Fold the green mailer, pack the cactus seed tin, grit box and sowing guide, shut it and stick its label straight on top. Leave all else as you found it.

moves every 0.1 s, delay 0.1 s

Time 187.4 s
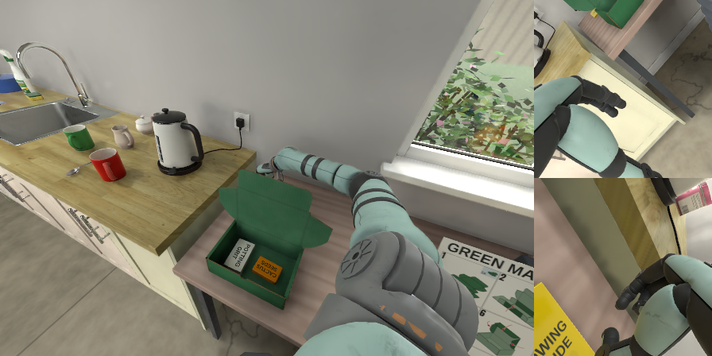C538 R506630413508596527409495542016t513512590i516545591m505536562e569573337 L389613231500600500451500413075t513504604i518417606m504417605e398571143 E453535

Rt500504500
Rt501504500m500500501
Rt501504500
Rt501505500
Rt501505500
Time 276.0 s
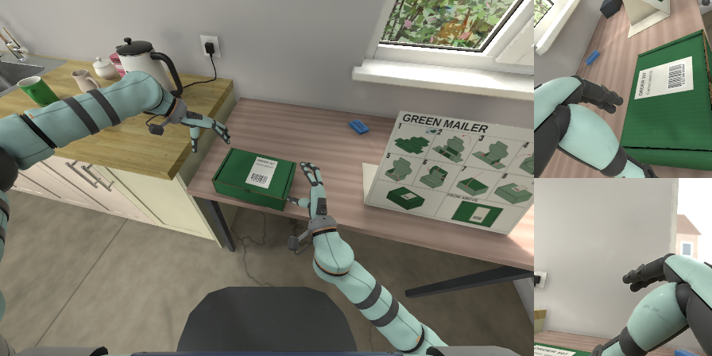C553 R521602324451536579536426556081t513490603i518589604m503589605e587618226 L460598355509599492406505466081t513510603i518411604m503410605e395550292 E500548

hold
hold
hold
hold
hold
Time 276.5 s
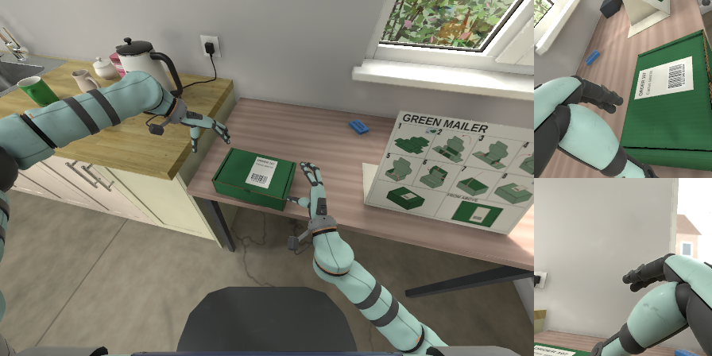C553 R521602324451536579536426556081t513489603i518589604m503589605e587618226 L460598355509599492406505466081t513510603i518411604m503410605e395550292 E500548

hold
hold
hold
hold
hold
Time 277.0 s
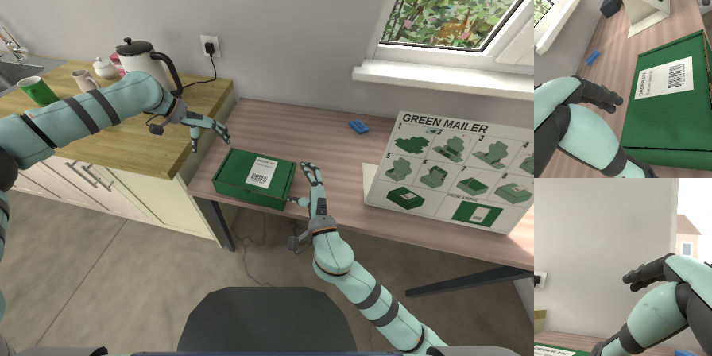C553 R521602324451536579536426556081t513489603i518589604m503589605e587618226 L460598355509599492406505466081t513510603i518411604m503410605e395550292 E500548

done
